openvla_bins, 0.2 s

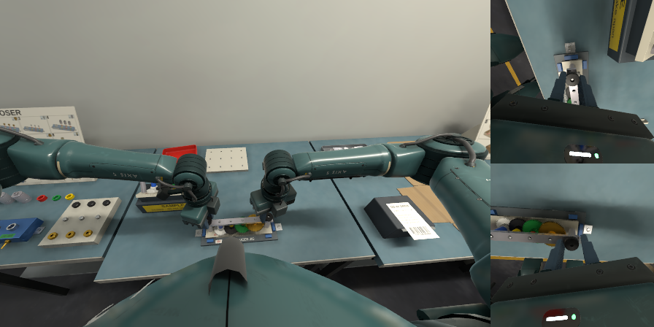R 72 158 494, 0 71 70, 93 -25 26, 32. L -112 168 483, 0 72 70, 26 -67 69, 23. Base. Camera 543, 0 -72 -70

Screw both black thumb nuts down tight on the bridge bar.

128 128 128 128 74 76 0 128 128 128 128 186 185 0 128 128 128
